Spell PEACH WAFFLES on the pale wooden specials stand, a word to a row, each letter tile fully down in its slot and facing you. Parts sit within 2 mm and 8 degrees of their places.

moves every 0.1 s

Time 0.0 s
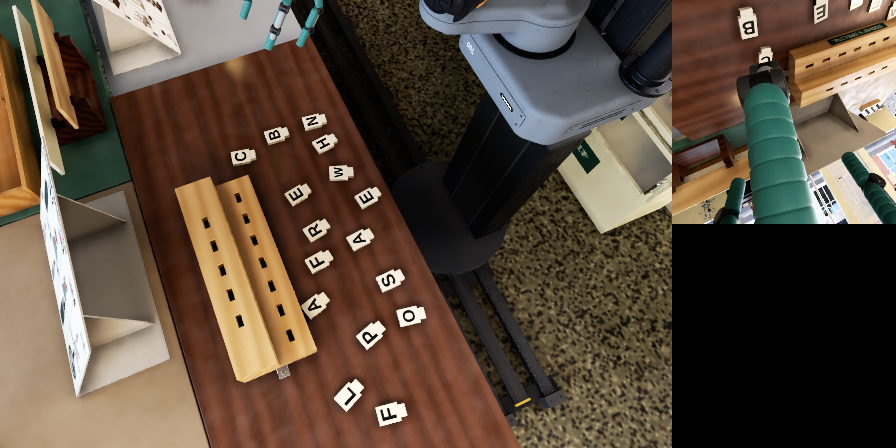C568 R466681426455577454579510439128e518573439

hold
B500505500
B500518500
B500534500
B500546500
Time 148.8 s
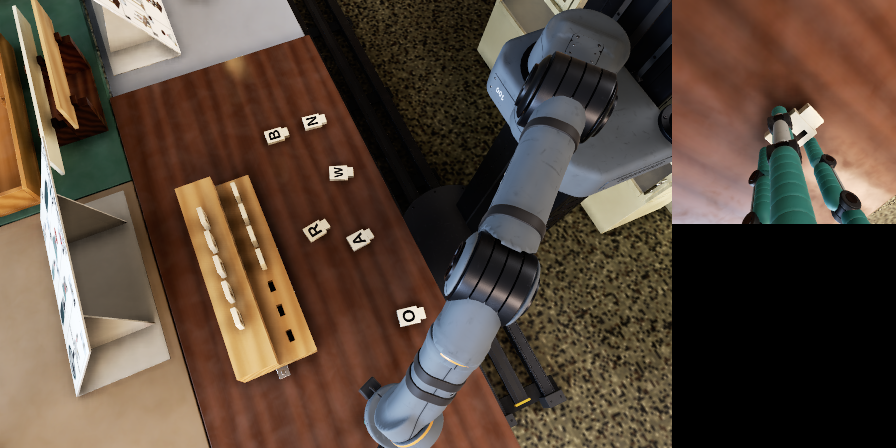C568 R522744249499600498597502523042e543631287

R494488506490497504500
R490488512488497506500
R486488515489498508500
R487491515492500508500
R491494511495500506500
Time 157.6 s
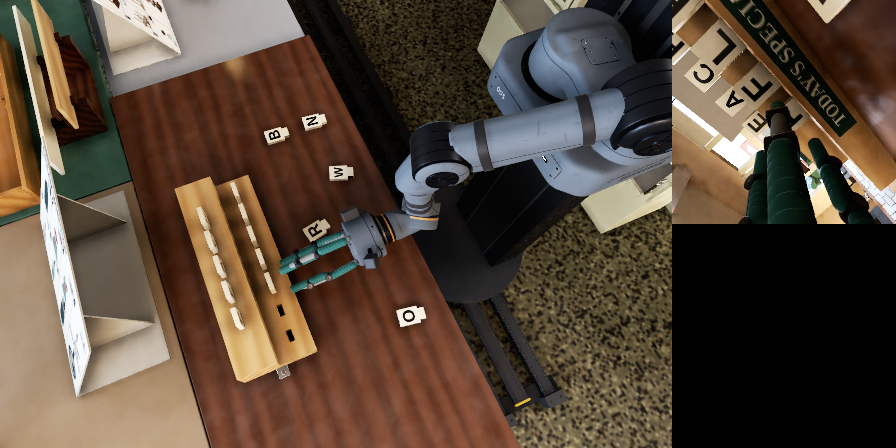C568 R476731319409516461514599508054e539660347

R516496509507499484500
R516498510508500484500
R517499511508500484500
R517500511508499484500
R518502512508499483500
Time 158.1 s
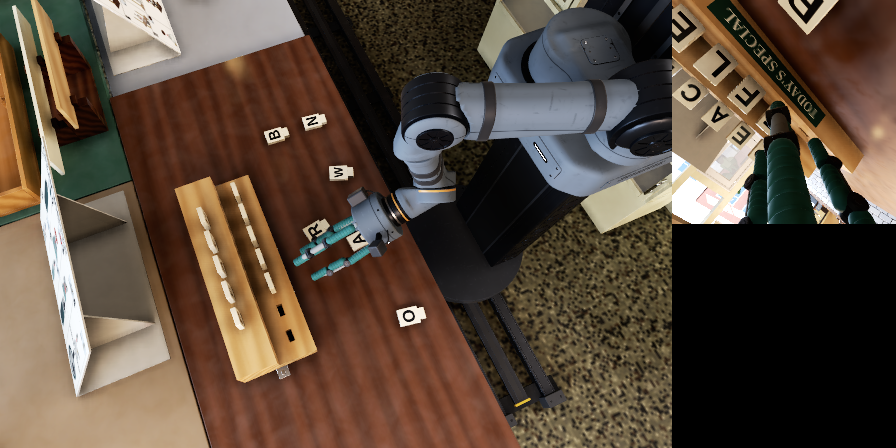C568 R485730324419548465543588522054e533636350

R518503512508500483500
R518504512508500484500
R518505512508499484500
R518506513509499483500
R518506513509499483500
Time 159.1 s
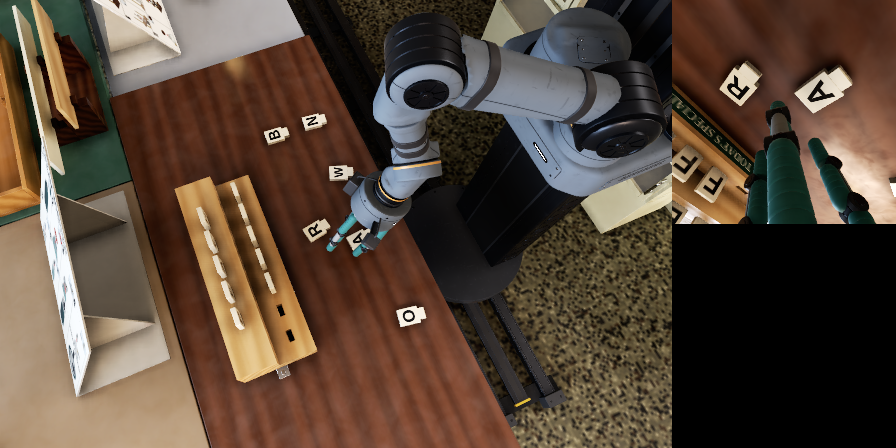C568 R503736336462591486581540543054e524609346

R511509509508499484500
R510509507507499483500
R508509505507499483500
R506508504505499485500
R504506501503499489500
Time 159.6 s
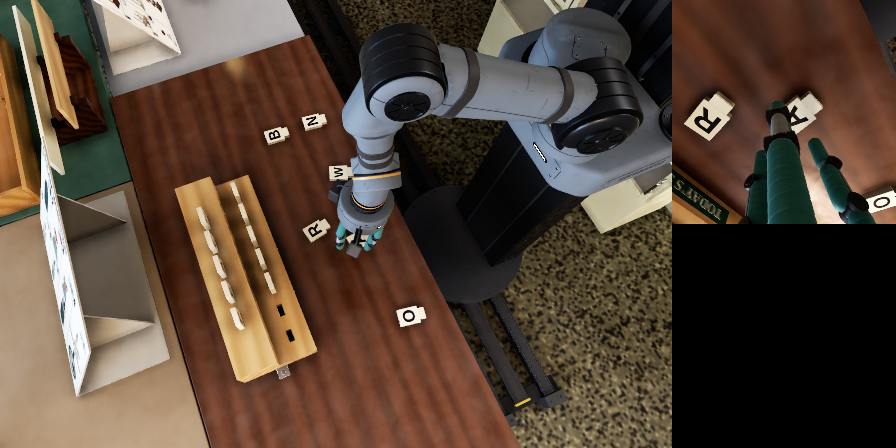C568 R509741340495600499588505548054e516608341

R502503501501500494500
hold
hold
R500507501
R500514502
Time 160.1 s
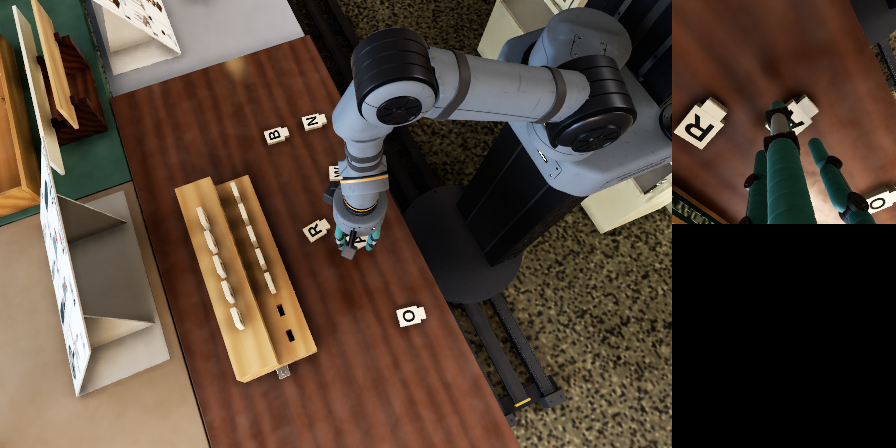C568 R509743341500600500588500548054e514610341

R500513501501500500500
R500509500501500500482
R500505500
R500503500
hold
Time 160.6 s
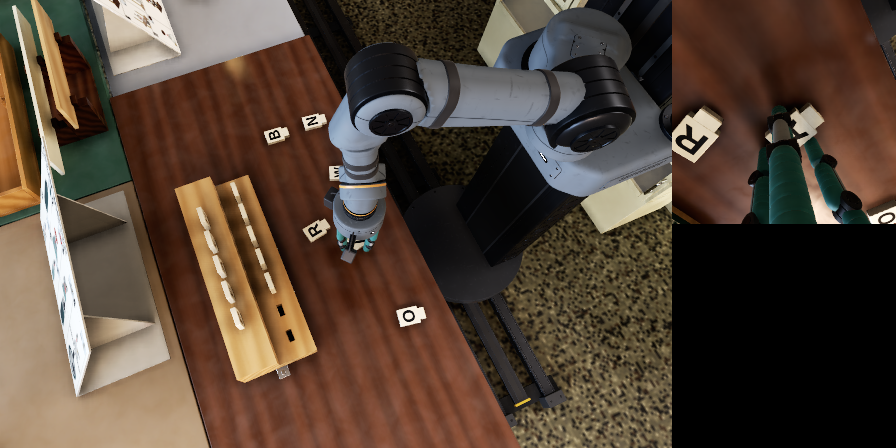C568 R509748341500600501588500548043e513615341

hold
hold
hold
R500501500500500500504
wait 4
R500494500
R499488500499500502500
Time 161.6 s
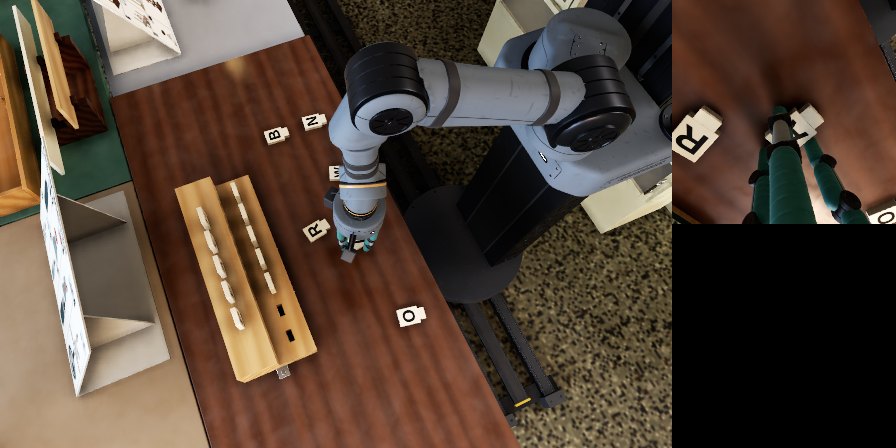C568 R509747341500600501588500548042e513614341

R497486497498501508500
R496487495497501514500
R492488491496501517500
R489488488494501517500
R486488485493501516500
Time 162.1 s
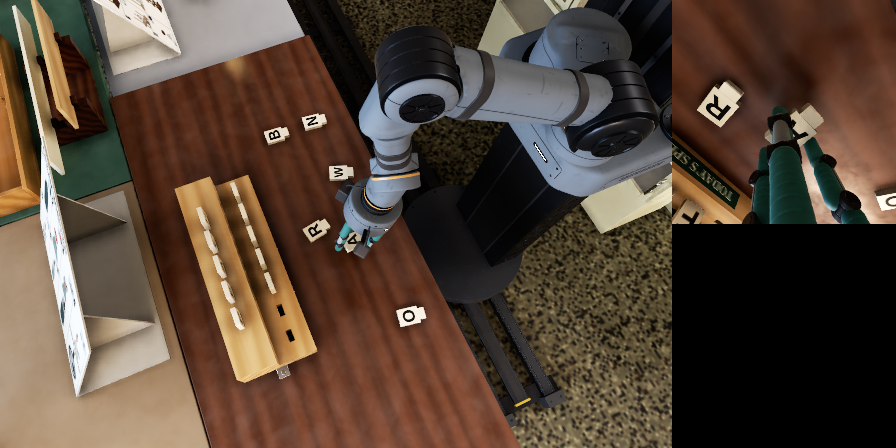C568 R506739337476597494586524546042e522609341

R485488483492501516500
R484488481492501516500
R483487480492501516500
R482487479492501516500
R481488479492500516500
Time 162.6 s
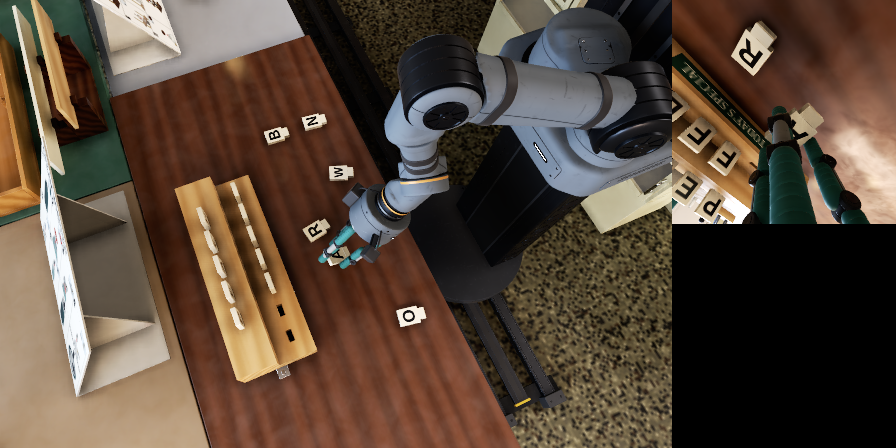C568 R497732327448583481574555538042e529612340

R481489478491500516500
R481489477491500517500
R481490477491500517500
R481491477492500516500
R481492478492500516500
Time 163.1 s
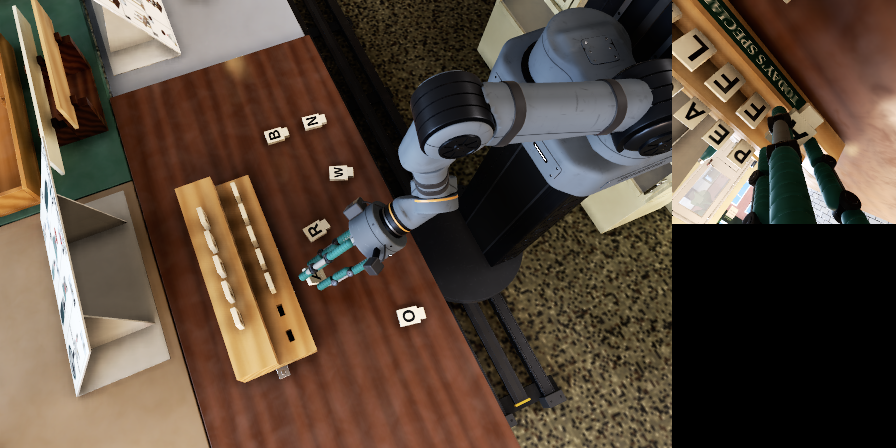C568 R486727315426560470554580527042e535623336

R482493479492500517500
R483495481492500517500
R484496482492500516500
R486498483492500516500
R487500486492500517500
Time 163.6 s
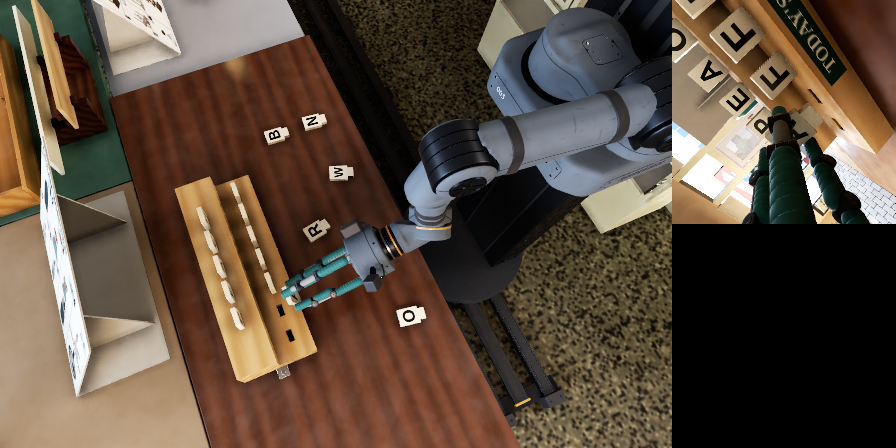C568 R477724304412530462526595514042e541643332

R489503488492501517500
R491505491492501515500
R494506494493501512500
R497505498495502508500
R499503500498501504500
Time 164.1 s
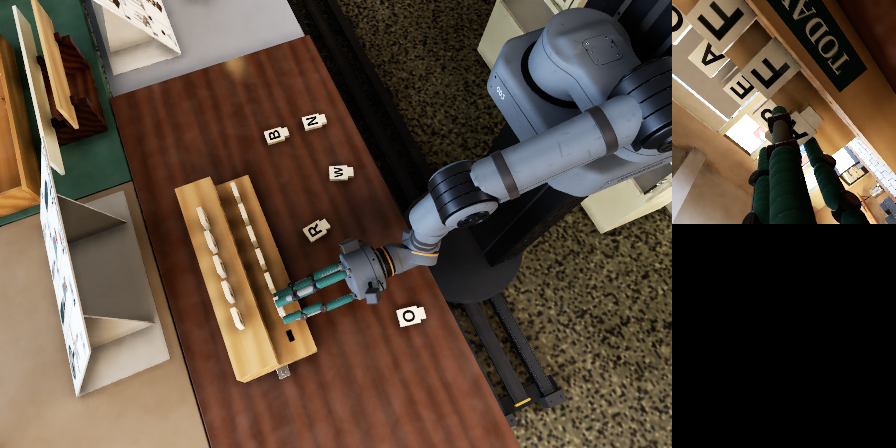C568 R473726300408501462501600500042e549666330

hold
R499501500500500500500
hold
hold
hold
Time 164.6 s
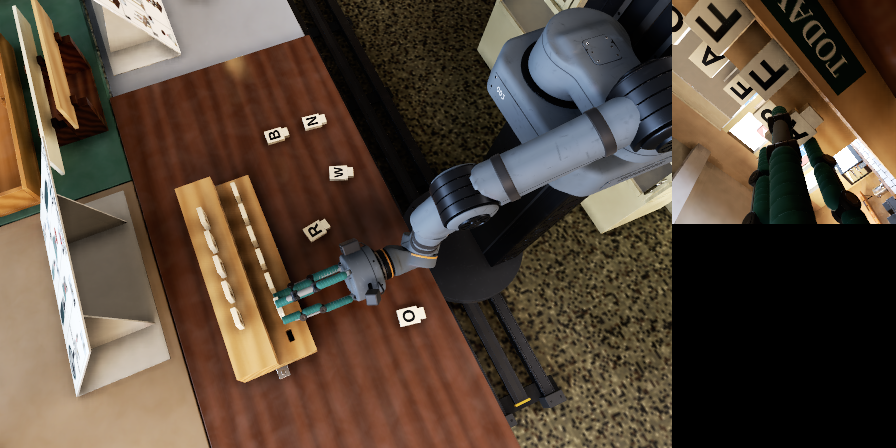C568 R473726300408500462500600500042e550668330

hold
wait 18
R499503503
R498506505500501500500
R498507504
R499507502
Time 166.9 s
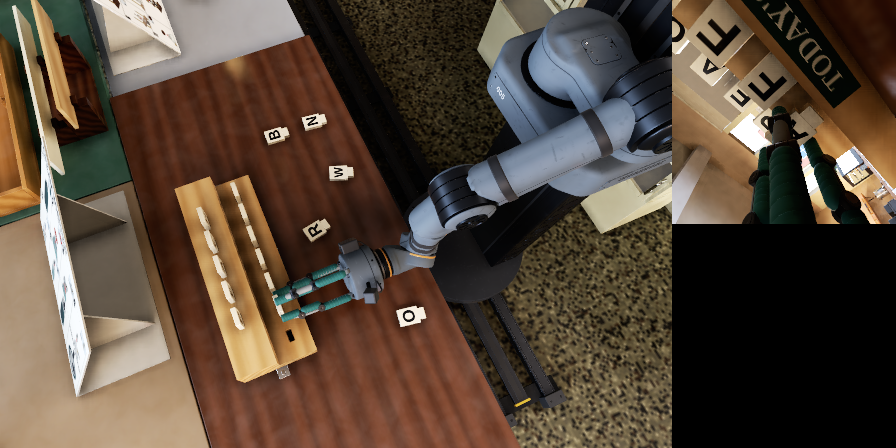C568 R472729302407500463500600500042e549670331

R500507500
R501509499
R501511500
R500511500
R500507500
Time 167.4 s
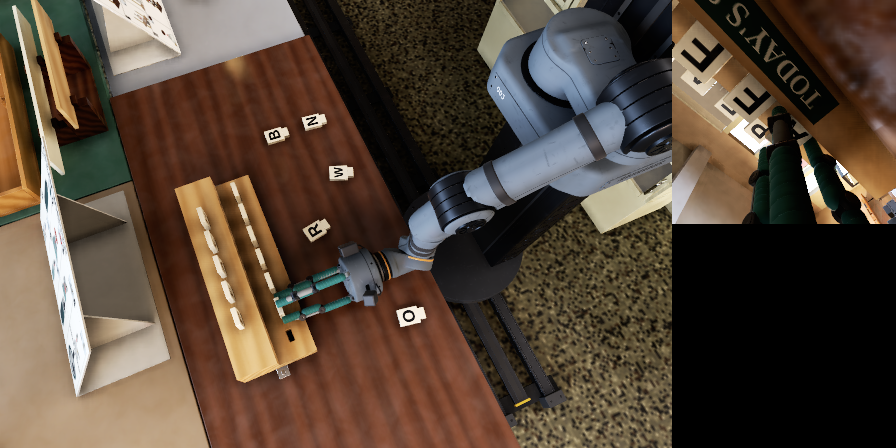C568 R472733301407499463499600500042e551675331

hold
hold
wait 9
R501501500500500500515
R501501500500500500507
hold
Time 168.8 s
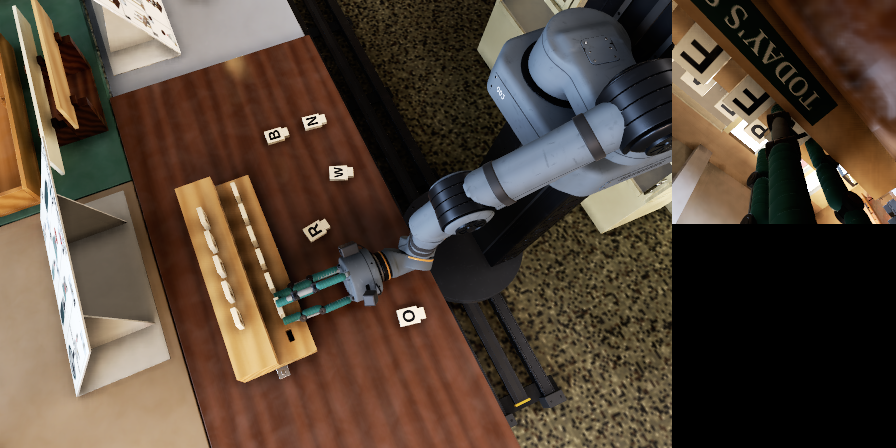C568 R472734302407499463499600500047e551676331

hold
R504500502
R512498505
R515495509502500496505
R512492511504499489500
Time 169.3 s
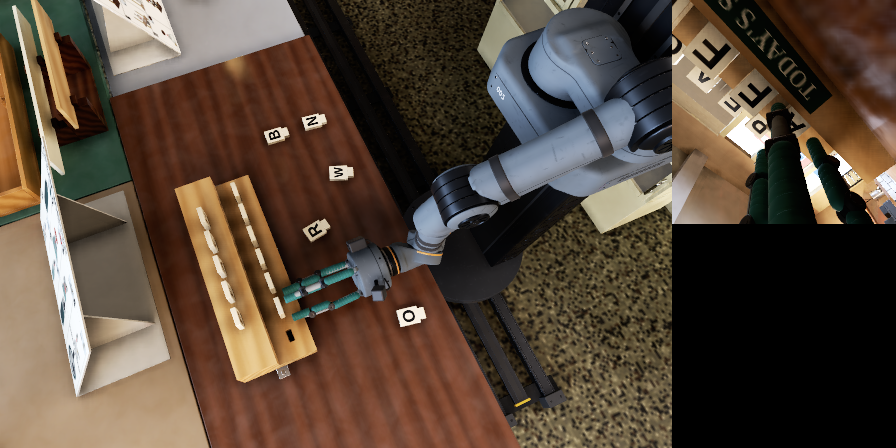C568 R477733304407505462505600502053e551672333

R508491515505500484500
R507493519505501482500
R508495524504502482500
R508497528504503483500
R508499533505504483500
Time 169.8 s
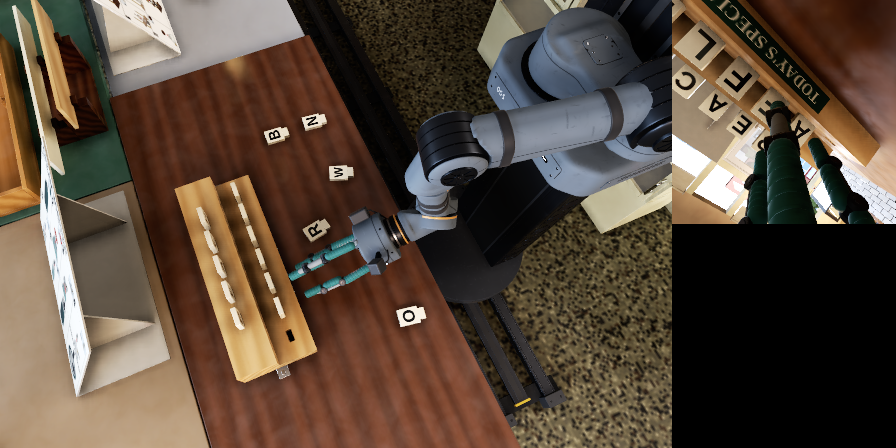C568 R482730315413535466534594509054e540645339

R508500536505505482500
R508501539505505483500
R508502542505505483500
R509504544505506483500
R509505545506506483500
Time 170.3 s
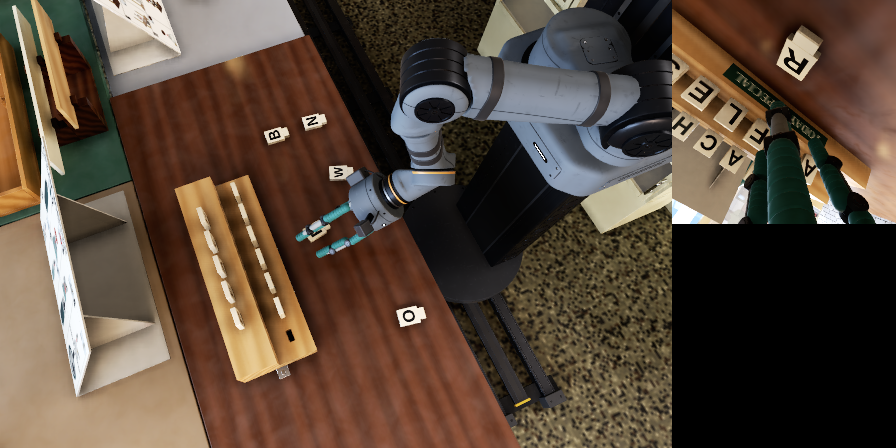C568 R487731336426564479563577512054e531625352

R510505546507506482500
R510506547507505482500
R509507546506505483500
R508507546506505483500
R508507544507504482500
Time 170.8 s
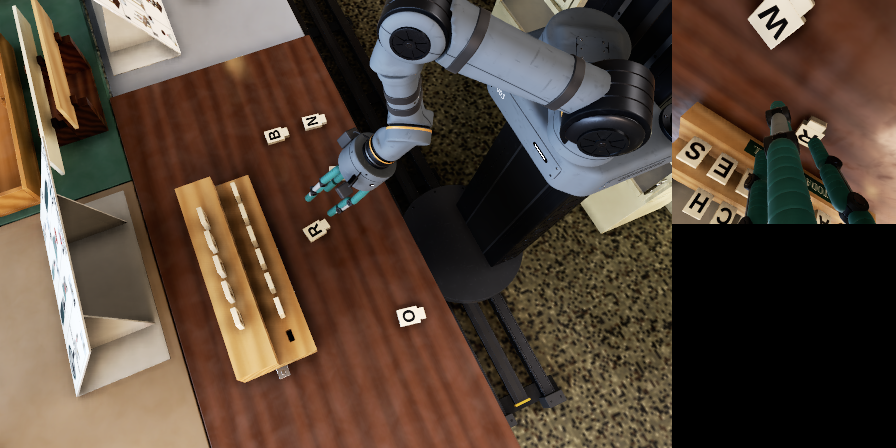C568 R493734364452587496587549512054e524612367

R508508541506504482500
R507509537505504482500
R507509534504503482500
R506509528502503482500
R506510522500504482500
